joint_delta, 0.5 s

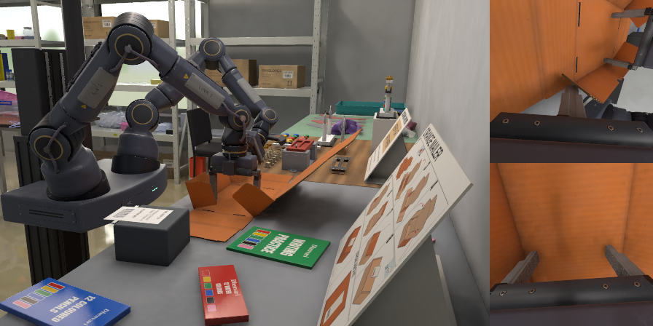R joints -15 48 9 92 -32 54 -43, 482 -41 835, 0 0 -100, 100 -5 0, 110. L joints 29 38 12 98 22 64 -39, 430 182 859, -13 -78 -62, -10 -61 79, 0. Torso joints 456. Base. Camera 837 -1050 1195, -30 92 -24, 95 31 1

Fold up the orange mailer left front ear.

R501504498502498495501501 L419517526508527433568500
